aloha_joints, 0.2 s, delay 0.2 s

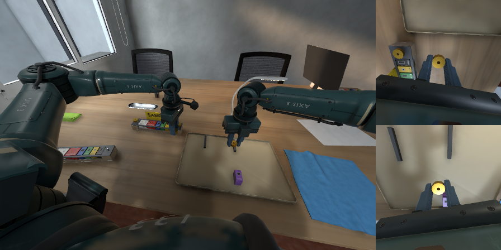R joints 101 10 -106 81 -77 78 -138, 485 3 855, 1 1 -100, 43 -90 0, 26. L joints 102 53 -106 104 -85 83 143, 456 253 856, 0 0 -100, -100 -7 0, 25. Torso joints 290. Base. Head 24 40. Camera 107 34 1228, 70 31 -64, 41 -91 0
[1.778, 0.933, -1.843, 1.819, -1.479, 1.440, 2.503, 0.23, 1.767, 0.173, -1.850, 1.408, -1.340, 1.356, -2.403, 0.24, 0.290, 0.000, 0.000, 0.000, 0.418, 0.699]

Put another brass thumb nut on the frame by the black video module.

[1.779, 0.935, -1.842, 1.821, -1.479, 1.441, 2.504, 0.00, 1.768, 0.173, -1.849, 1.411, -1.340, 1.356, -2.400, 0.00, 0.290, -0.020, 0.060, 0.064, 0.415, 0.700]
